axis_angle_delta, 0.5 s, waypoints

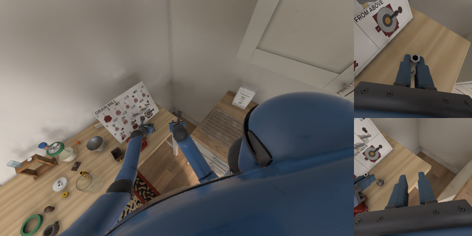R 514 -271 204, 72 -26 -64, -33 -94 0, 23. L 654 -132 81, 56 -53 -64, -69 -73 0, 14. Base. Camera 110 -63 894, 51 -28 -82, -49 -87 -1

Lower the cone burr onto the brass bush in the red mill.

right position: 0.0 0.0 0.0
left position: -1.5 1.3 9.0; rotation: 0.84 0.28 0.46 1.5; gripper: 0.0
base: 0.0 0.0 0.0
